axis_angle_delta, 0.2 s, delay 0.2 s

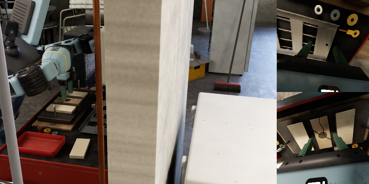R 377 17 82, 0 0 -100, -1 100 0, 68. L 583 100 41, -1 -2 -100, -1 100 -1, 71. Base. Camera 1052 -1462 798, -20 89 -40, 98 22 1

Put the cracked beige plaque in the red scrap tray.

right position: 0.1 -0.1 -1.9; rotation: 0.99 0.07 0.10 0.2
left position: 0.0 0.0 0.0
base: 0.0 0.0 0.0
